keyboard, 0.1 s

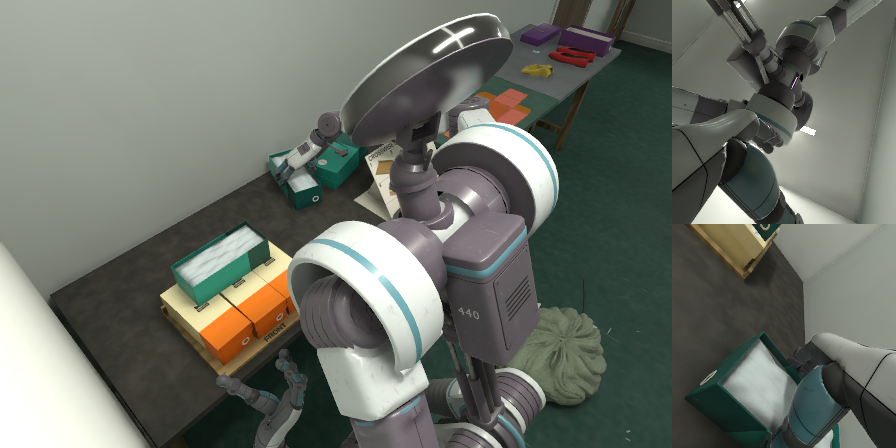R -139 1027 1313, -18 93 31, -87 0 -50, 103, tips 25 -3 154, 31 123 154, 5 116 154. L -151 795 421, -51 -82 27, -85 52 -3, 119, tips 21 14 152, 30 -130 154, 6 -130 154. Base. Camera 1100, 0 70 72, 100 0 0

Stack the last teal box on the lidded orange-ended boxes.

R> r10 x15
